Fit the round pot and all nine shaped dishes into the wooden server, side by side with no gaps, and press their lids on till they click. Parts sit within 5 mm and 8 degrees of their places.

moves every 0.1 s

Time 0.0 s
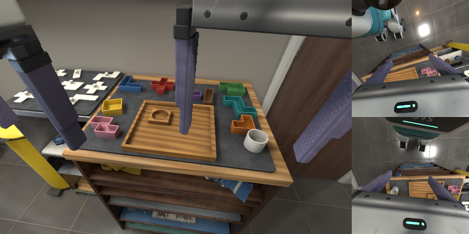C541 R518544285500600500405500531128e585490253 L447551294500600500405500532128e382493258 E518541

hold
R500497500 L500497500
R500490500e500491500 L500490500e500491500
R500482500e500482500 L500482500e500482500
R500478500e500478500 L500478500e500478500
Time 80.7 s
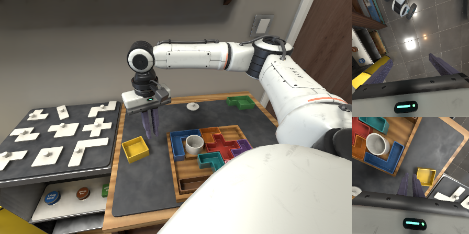C540 R476607347501600499412500453015e551541348 L382596195500600500501500400128e413515128 E452540

R480509499501497500500
R491506500e492497500
Re500497500 Le500500500
R500499500500500501500
hold
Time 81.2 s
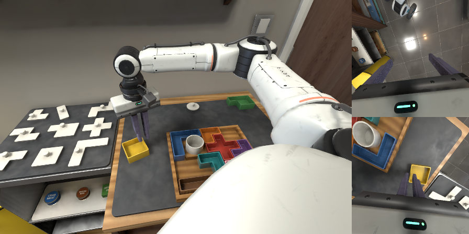C540 R470609347500600500413500450015e545540349 L382596195500600500501500400128e413515128 E452540

R501502500
R500507500
R500514500
R500515500
R500512500
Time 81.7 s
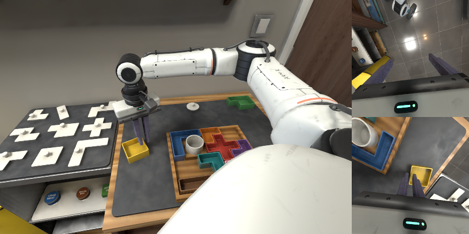C540 R471614347500600500413500450015e545542349 L382596195500600500501500400128e413515128 E452540

R500508500
R500505500
hold
hold
R500500500
hold
R500500500500500500486
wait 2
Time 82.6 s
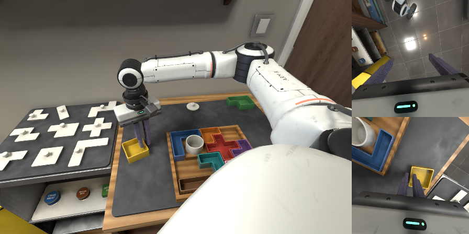C540 R471617347500600500413500450015e545544349 L382596195500600500501500400128e413515128 E452540

hold
hold
hold
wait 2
R502488500
R505476501500498500500
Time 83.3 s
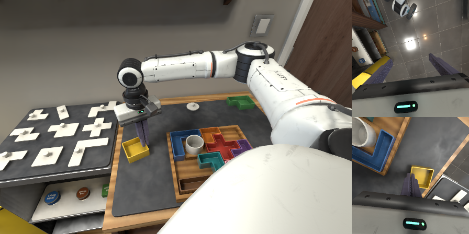C540 R471615347500600500413500450002e546543349 L382596195500600500501500400128e413515128 E452540

R517468504500492501500
R531467508500486500500
R540474510500483500500
R542485510500481499500
R543493510499481499500
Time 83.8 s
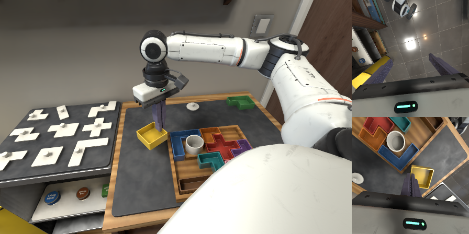C540 R488601351499600501429500430002e563540346 L382596195500600500501500400128e413515128 E452540

R543497510499481499500
R543500511500482499500
R542500511500482500500
R542500510500481500500
R543500510500481499500
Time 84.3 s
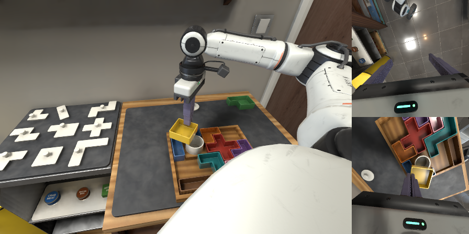C540 R511600357499600500459500409002e584542337 L382596195500600500501500400128e413515128 E452540

R543500510500481499500
R543500510500481500500
R542501511500481500500
R542502511500481499500e523506478
R542504510501482499500e520508478 Le500502500
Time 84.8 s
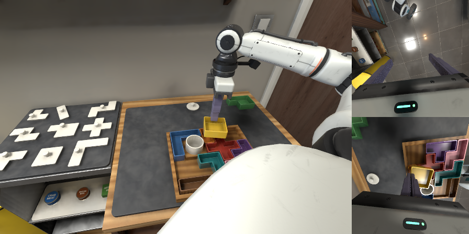C540 R535600363500600500494499400002e599543325 L382595195500600500501500400128e413515128 E452540

R540506510501483500500
R529509507500487500500
R518511504500492499500
R508506503500496499500
hold
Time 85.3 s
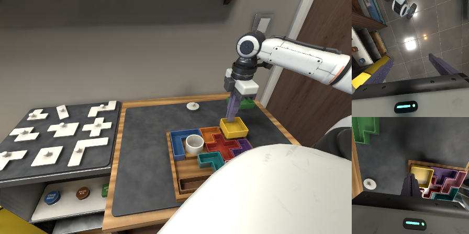C540 R549604366500600500515500401002e606545317 L382595195500600500501500400128e413515128 E452540

R500500499
hold
R500500500
R500503501
R500506501
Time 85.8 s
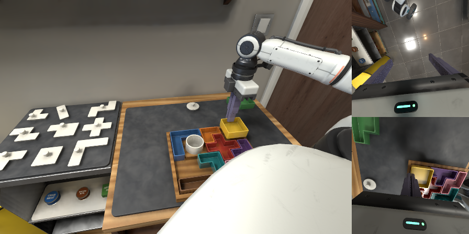C540 R549606367500600500515500401002e605545317 L382595195500600500501500400128e413515128 E452540

R499507500
R499507500
R500510500
R500513500
R501513499
